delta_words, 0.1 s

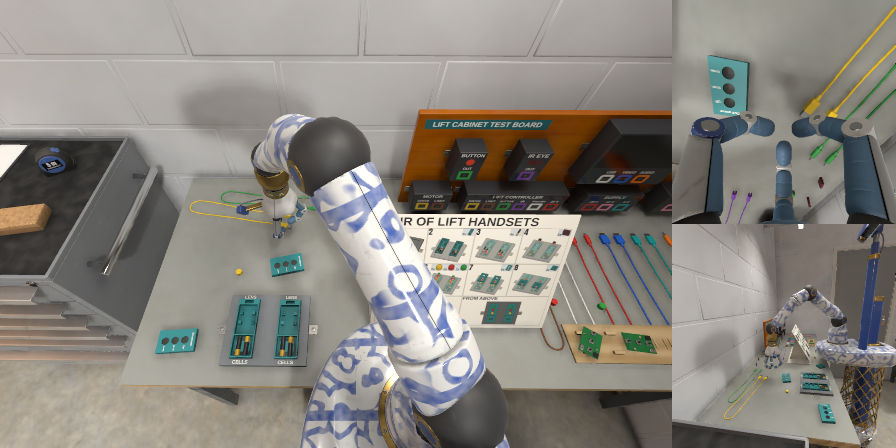R -141 717 504, -1 100 3, 12 -3 99, 21, tips 0 -20 132, 15 9 132, -16 9 132. Base. Camera 793, 0 82 58, 100 0 0

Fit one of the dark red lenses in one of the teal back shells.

R right 37 down 4 away 43 ccw 7 open 3t500500500i502501501m498501501 B500500500
